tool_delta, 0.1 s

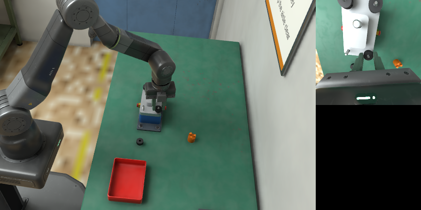R 69 1069 934, 0 100 0, 99 0 13, 27. Base. Camera 1175, 5 75 66, 100 -6 0

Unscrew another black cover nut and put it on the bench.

R499500500500500446474 B500500500
